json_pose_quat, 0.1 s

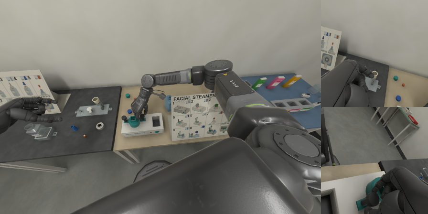R 411 -58 127, 0 0 -100, -44 90 0, 18, tips 15 24 124, 15 70 126, 6 43 74, -10 40 66, -22 39 60. L 404 238 369, 18 -69 -70, -97 -25 0, 54, tips 16 0 125, 15 -93 126, 6 -44 74, -10 -40 66, -22 -39 59. Base. Head -23 54. Camera 60 -28 689, 53 -23 -81, -39 -92 0
{"right": {"position": [0.411, -0.058, 0.127], "rotation": [0.001, -0.228, 0.974, -0.001], "gripper": 0.018, "thumb": [0.015, 0.024, 0.124], "index": [0.015, 0.070, 0.126], "middle": [0.006, 0.043, 0.074], "ring": [-0.010, 0.040, 0.066], "little": [-0.022, 0.039, 0.060]}, "left": {"position": [0.404, 0.238, 0.369], "rotation": [0.236, 0.730, -0.564, 0.304], "gripper": 0.054, "thumb": [0.016, 0.000, 0.125], "index": [0.015, -0.093, 0.126], "middle": [0.006, -0.044, 0.074], "ring": [-0.010, -0.040, 0.066], "little": [-0.022, -0.039, 0.059]}, "base": [0.000, 0.000, 0.000], "head": [-0.400, 0.948]}

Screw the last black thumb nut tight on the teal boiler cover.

{"right": {"position": [0.412, -0.057, 0.127], "rotation": [0.001, -0.449, 0.894, -0.001], "middle": [0.006, 0.043, 0.075], "little": [-0.021, 0.039, 0.060]}, "left": {"position": [0.405, 0.238, 0.369], "rotation": [0.237, 0.730, -0.564, 0.304], "thumb": [0.016, 0.001, 0.125], "ring": [-0.010, -0.040, 0.065]}, "head": [-0.400, 0.947]}
